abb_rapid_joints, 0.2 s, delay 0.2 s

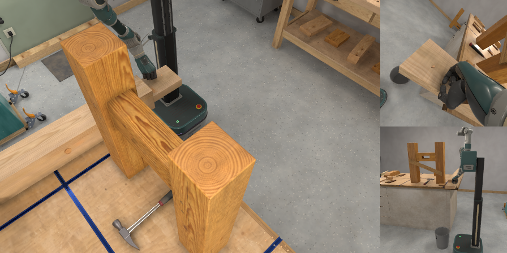R joints -35 111 -45 132 -40 -42 138, 240 -352 990, -4 0 -100, 100 0 -4, 0, tips 18 35 106, 19 53 108, 6 44 71, -10 41 64, -21 39 58. Torso joints 905. Camera 1265 -947 2204, -44 37 -82, 66 75 -1
MoveAbsJ [-35.2,110.6,-44.8,132.3,-40.5,-42.4,138.0], vmax, fine, tool0;
g_MoveTo 0.0;
Set_thumb [17.7,35.5,106.0];
Set_index [19.0,53.2,107.6];
Set_middle [6.3,43.5,71.4];
Set_ring [-9.6,40.7,63.7];
Set_little [-20.9,39.2,57.8];
Set_torso [905.5];

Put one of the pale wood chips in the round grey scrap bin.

MoveAbsJ [-35.3,110.1,-46.0,133.0,-40.2,-44.4,137.9], vmax, fine, tool0;
g_MoveTo 0.5;
Set_thumb [17.8,36.7,105.7];
Set_index [18.9,52.9,107.1];
Set_middle [6.2,43.5,71.8];
Set_ring [-9.7,40.9,63.6];
Set_little [-21.0,39.2,58.3];
